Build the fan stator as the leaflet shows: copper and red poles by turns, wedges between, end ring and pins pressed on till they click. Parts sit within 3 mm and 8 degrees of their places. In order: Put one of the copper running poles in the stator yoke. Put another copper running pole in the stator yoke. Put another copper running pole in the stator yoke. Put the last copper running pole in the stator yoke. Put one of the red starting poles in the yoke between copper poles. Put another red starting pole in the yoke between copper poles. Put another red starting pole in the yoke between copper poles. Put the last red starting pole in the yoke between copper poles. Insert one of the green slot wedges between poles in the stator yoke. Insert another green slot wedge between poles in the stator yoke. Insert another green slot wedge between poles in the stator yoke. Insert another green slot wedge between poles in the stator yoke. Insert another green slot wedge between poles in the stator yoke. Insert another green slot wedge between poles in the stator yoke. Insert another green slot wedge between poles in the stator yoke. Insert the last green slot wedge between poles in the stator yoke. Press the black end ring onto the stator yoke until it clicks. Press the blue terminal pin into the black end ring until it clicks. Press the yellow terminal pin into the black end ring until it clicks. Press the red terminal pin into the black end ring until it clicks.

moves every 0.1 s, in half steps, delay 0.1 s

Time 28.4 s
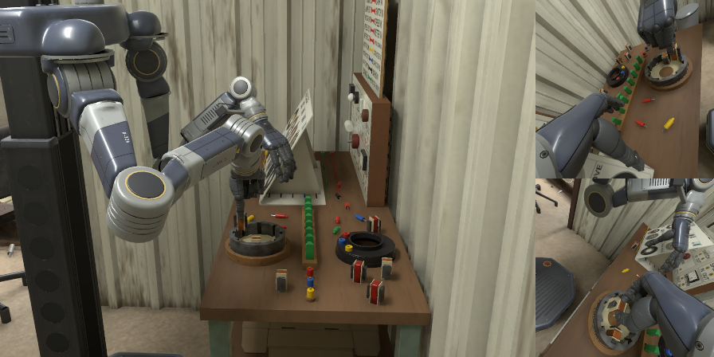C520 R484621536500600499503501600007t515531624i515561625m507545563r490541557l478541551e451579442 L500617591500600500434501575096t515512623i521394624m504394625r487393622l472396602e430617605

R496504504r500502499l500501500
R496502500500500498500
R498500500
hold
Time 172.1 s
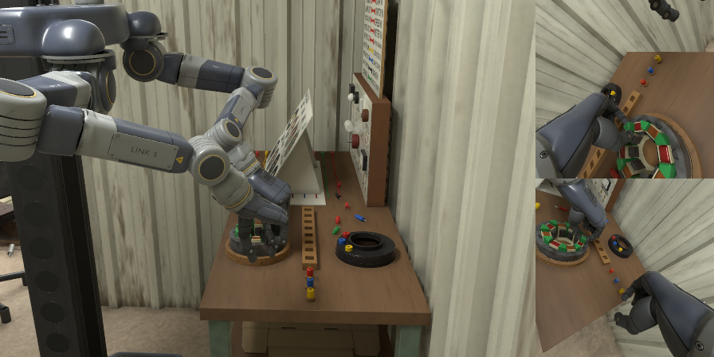C520 R498618476500600500585500553013t515527624i515567626m506543574r490540566l479539560e414540422 L504630531509599514409502542003t515466624i516440625m507455562r490457556l478459551e493562611

hold
hold
hold
hold
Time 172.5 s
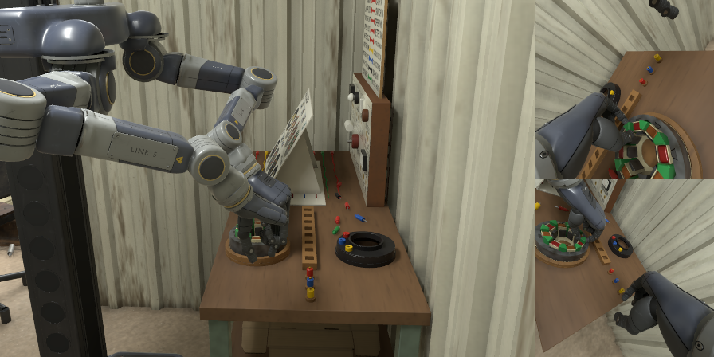C520 R497618476500600500585500553013t515527624i515567626m506543574r490540566l479539560e414540422 L504631531509599514409503542003t515466624i516440625m507455562r490457556l478459551e493563611

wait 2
Rt500499500i500502500m500500501
Rt499491502i500511502m499501510
Rt499477502i502524502m499509532
Rt500467500i506532499m498537547
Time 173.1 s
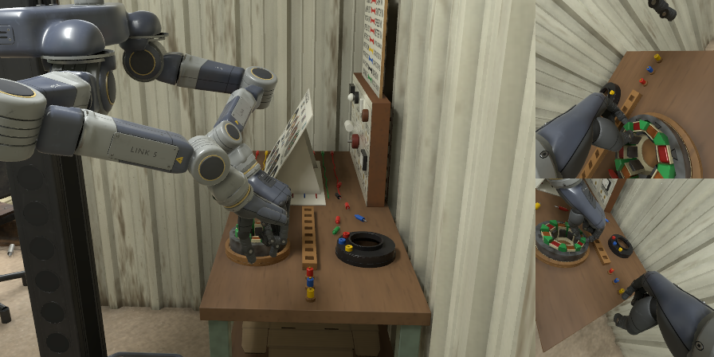C520 R497618476500600500585500553029t515517626i516579628m505544587r490540566l479539560e414540422 L504631531509599514409502542003t515466624i516440625m507455562r490457556l478459551e493563611

Rt501470497i506525497m500560538
Ri504515496m501553518
Ri504506498m502527502
Rm501509499
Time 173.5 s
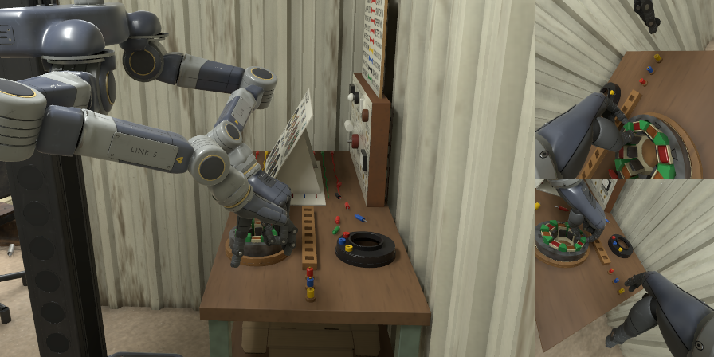C520 R497618476500600500585500553096t515489623i521604624m505602626r490540566l479539560e414540422 L504631531509599514409502542003t515466624i516440625m507455562r490457556l478459551e493563611

hold
R502498506t500504501i500495501m500496500 Lt501496499i501504499
R511498513500496500500 Lt500499500i500501500
R532498532500490500500t500505501i500496501m500499500 L500500504t500502500i500499500
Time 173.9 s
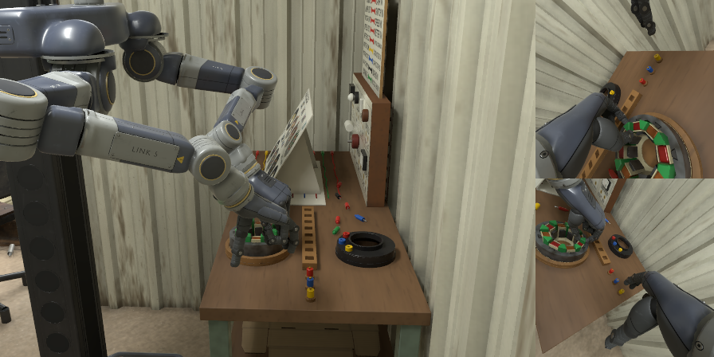C520 R498618476500600500585500553096t515490624i524603625m506603625r490540566l479539560e414540422 L504631531509599514409503542003t515466624i516440625m507455562r490457556l478459551e493563611

R558500559498482500500m500498500 Lt500503500i500497500
R556500559498482500500 Lt500504500i500496500e494516502
R528498532 L498500502e484542509
Li500499500e477558513
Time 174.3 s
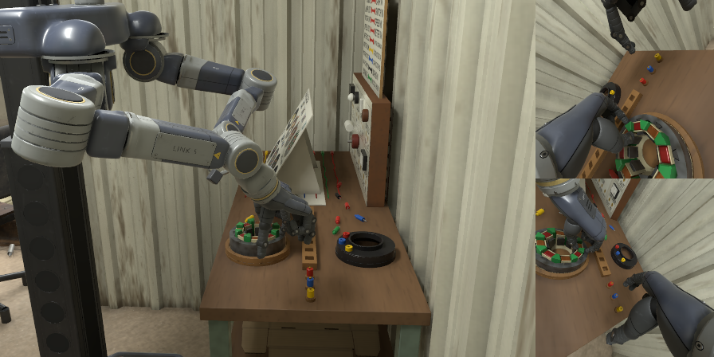C520 R509618486499600500578501562092t516494624i524600625m506600625r490540566l479539560e429543424 L504631532509599514409502542009t515470625i516436626m507455562r490457556l478459551e492564612

Le471564512
Lt500501500m500501502r500501502l500501501e466564508
Li499500500m500501507r500503503l500501503e464562506
R515500515500496500500 L500494502m500502507r500502506e470550502
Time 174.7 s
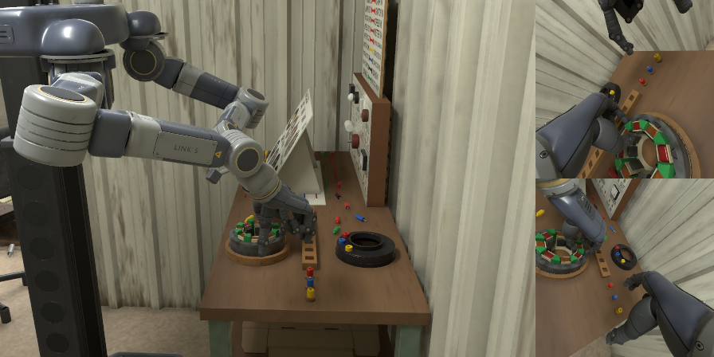C520 R508618486500600500578500562091t516494624i524600625m506600625r490540566l479539560e430542424 L504631532509599514409502542010t515471625i516436626m507456565r490458558l478459552e485581615

R551500547500484500500 L500480504m500500507r500501504l501501505e488520501
R579498578500476500500 L499460514500502500500m500500505r500500503
R589498589500474500500 L496436536498506502500m499499503r500500502l500500503
R589498591500472498500e612528564 L490426567496512502500m499500502r500500502l500500502
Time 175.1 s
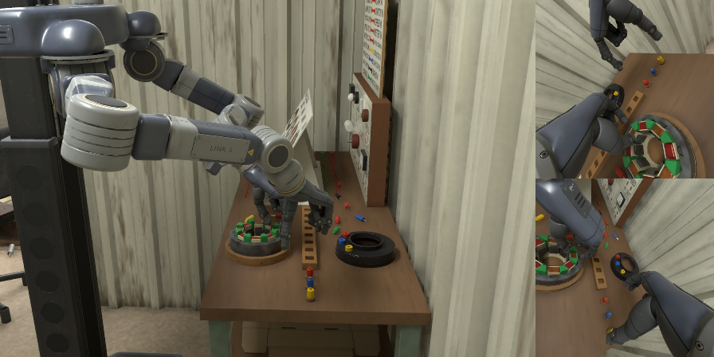C520 R523618499499600500568501573091t516494624i524600625m506600625r490540566l479539560e450548431 L504622535509599513410502544010t515471625i515435626m507457572r490460562l479460557e483581618

R587496589500472498500e605528574 L486436597494518504500m500500502r500500502l500500502
R585498589500474498500e597532584 L483456617492522506500r500500502
R587504587500474498500e592530597 L483478623492524506500m500500501r500500502
R585518583500474498500e583534609 L483494623494524506500e384474643
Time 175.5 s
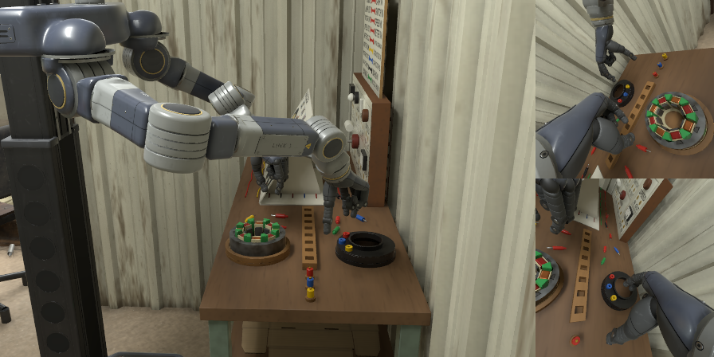C520 R541618516499600500554501584091t516494624i524600625m506600625r490540566l479539560e466552444 L501613555507599507417502555010t515471625i515435626m507457574r490460565l478460559e476578639

R576544574500476498500e569542618 L483500623494524508500l501501501e365460628
R557558557500482498500 L483500619494524508500e360448606
R532548530500490498500 L485500613494522508500
R510530507 L488498595494518506500
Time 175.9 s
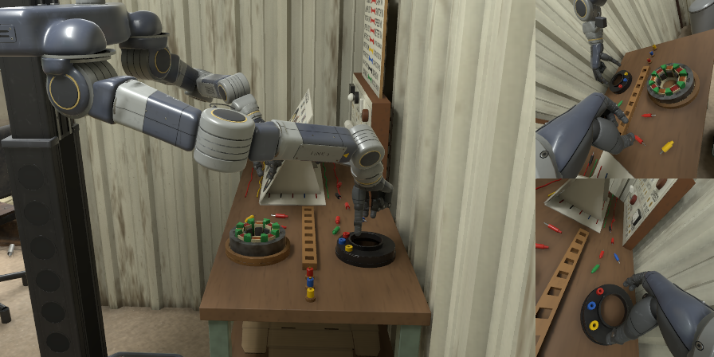C520 R556628532499600499539501592091t516494624i524600625m506600625r490540566l479539560e482562471 L498613584502600502429500571010t515471625i515435626m506457574r490460566l479461560e441567670

R502512498 L492498561496510504500
L496500528498506502500
L499500510
hold
